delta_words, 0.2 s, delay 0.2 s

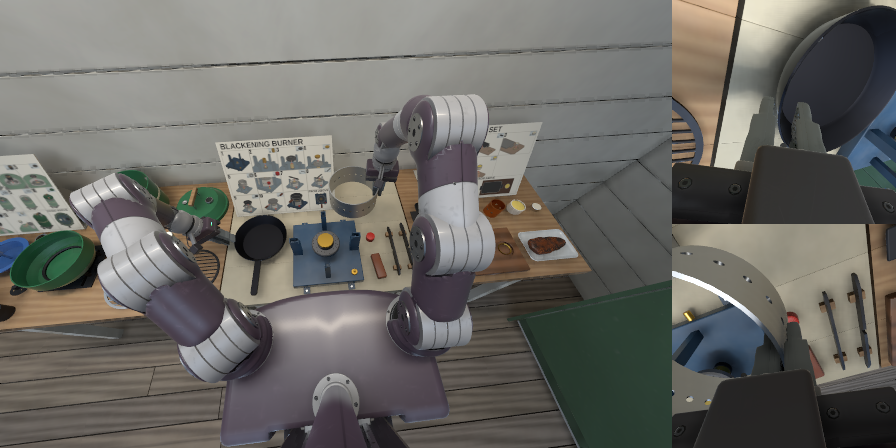R 142 604 497, 1 100 0, 100 -1 -8, 7. L -395 740 378, 46 88 11, 85 -47 22, 19. Base. Camera 805, 0 86 52, 100 0 0

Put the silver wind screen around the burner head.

R left 39 up 15 near 48 ccw 17 tipleft 1 close 7 L right 0 B500500500
